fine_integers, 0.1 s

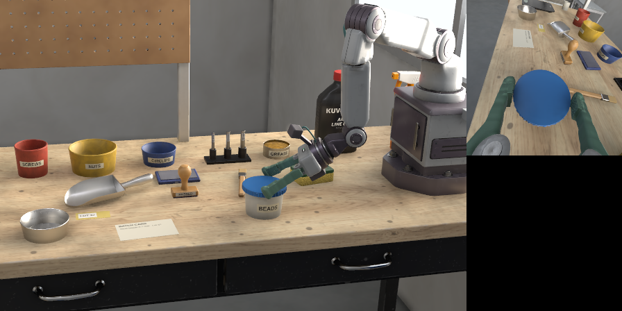R 461 123 76, 80 -23 -55, -28 -96 0, 97. Camera 908 1597 739, -22 -90 -36, -97 23 3
46120,12273,7587,26325,-3751,14146,9673

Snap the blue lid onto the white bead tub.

46126,12264,7350,26466,-3645,14010,8564
